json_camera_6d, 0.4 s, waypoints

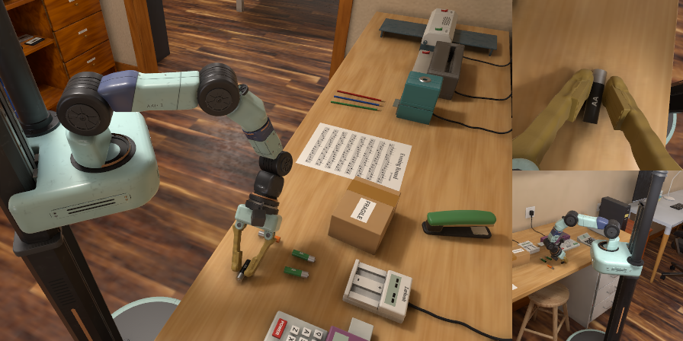R -25 197 808, -29 96 0, -91 -27 31, 11. Camera 703, 0 -75 -66
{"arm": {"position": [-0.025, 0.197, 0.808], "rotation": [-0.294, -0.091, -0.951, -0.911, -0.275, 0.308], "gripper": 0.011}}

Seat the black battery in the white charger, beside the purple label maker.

{"arm": {"position": [0.018, 0.172, 0.772], "rotation": [-0.078, -0.018, -0.997, -0.996, -0.043, 0.079], "gripper": 0.000}}
